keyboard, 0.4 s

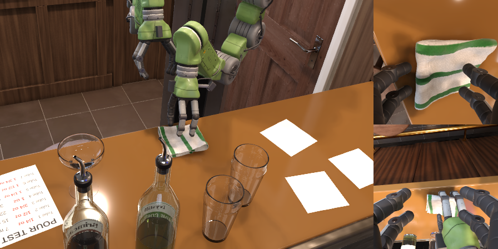R -11 696 1092, 15 90 -40, 93 0 36, 66, tips 18 -41 147, 18 41 147, -18 41 147, -18 -41 147. L 70 793 965, -1 93 -38, 27 -36 -89, 69, tips 18 44 147, 18 -41 146, -18 -42 146, -18 43 146. Camera 1894, 7 63 77, 99 -11 0

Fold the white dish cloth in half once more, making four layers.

R> x1 L> r2 i8 j3 z3 thumb 0 -1 0 middle 0 1 0 ring 0 -2 0
